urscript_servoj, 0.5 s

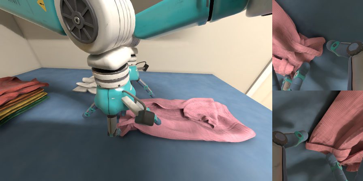R joints 88 6 -89 55 99 -76 -112, 465 50 39, -10 1 -100, -99 7 10, 44, tips 0 -29 123, 96 0 109, 0 29 123, -96 0 109. L joints 87 31 -92 118 -106 74 -76, 329 54 56, 10 0 -100, -99 7 -10, 41, tips 0 28 123, 96 0 108, 0 -27 123, -96 0 109. Torso joints 438. Base. Head 3 32. Camera 167 5 253, 85 4 -52, 5 -100 0
servoj([1.5375, 0.1007, -1.5478, 0.9609, 1.7217, -1.3229, -1.9497]) # right
rq_move(166) # right
set_thumb([0.000, -0.029, 0.123]) # right
set_index([0.096, 0.000, 0.109]) # right
set_middle([0.000, 0.029, 0.123]) # right
set_ring([-0.096, 0.000, 0.109]) # right
servoj([1.5114, 0.5329, -1.6107, 2.0647, -1.8552, 1.2968, -1.3232]) # left
rq_move(171) # left
set_thumb([0.000, 0.028, 0.123]) # left
set_index([0.096, 0.000, 0.108]) # left
set_middle([0.000, -0.027, 0.123]) # left
set_ring([-0.096, 0.000, 0.109]) # left
set_torso([0.438])
set_base([0.000, 0.000, 0.0000])
set_head([0.0497, 0.5513])

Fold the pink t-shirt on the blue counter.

servoj([1.5256, 0.1034, -1.5536, 0.9677, 1.7129, -1.3129, -1.9467]) # right
set_index([0.096, 0.000, 0.108]) # right
set_ring([-0.097, 0.000, 0.108]) # right
servoj([1.4852, 0.5179, -1.6331, 2.0464, -1.9015, 1.2780, -1.3173]) # left
set_thumb([0.000, 0.028, 0.124]) # left
set_index([0.097, 0.000, 0.109]) # left
set_middle([0.000, -0.028, 0.123]) # left
set_head([0.0476, 0.5514])
